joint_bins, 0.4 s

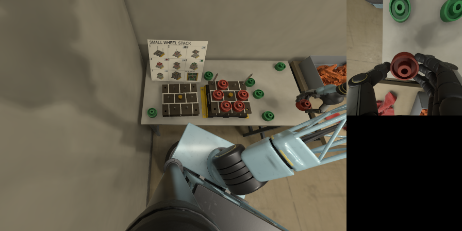R joints 34 43 1 90 -1 45 -65, 679 -408 152, 1 0 -100, 84 54 1, 68, tips 0 -46 176, 30 34 177, 0 46 178, -30 36 178. Torso joints 565. Base. Camera -12 227 868, 29 15 -94, 45 -89 0

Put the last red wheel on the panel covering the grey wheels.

107 105 127 157 130 123 156 89 128 128 128 128 128 128 128 128 128 128 128 128 128 128 128 128
